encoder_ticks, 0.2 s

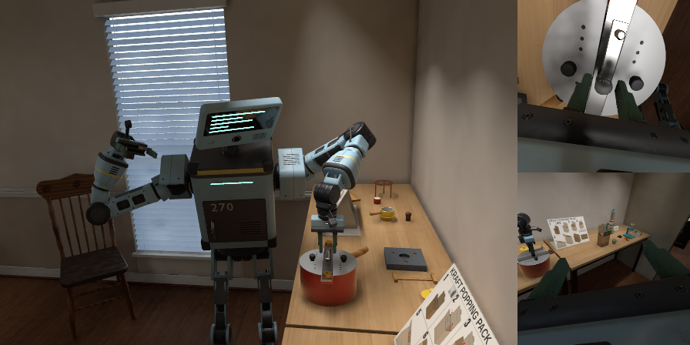R joints 60 63 50 140 -70 88 9, 254 -320 525, 81 58 -7, 57 -74 35, 110. L joints -10 128 18 122 -68 60 32, 395 349 172, 2 0 -100, -16 -99 0, 36. Torso joints 467. Base. Camera 1734 163 838, -96 -3 -27, -2 100 -5
2726,2762,2615,3644,1253,3044,2150,110,1938,3509,2250,3432,1276,2729,2414,36,467,0,0,2048

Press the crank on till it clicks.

2726,2761,2615,3644,1253,3044,2150,110,1937,3510,2249,3431,1276,2728,2418,3,467,0,0,2048
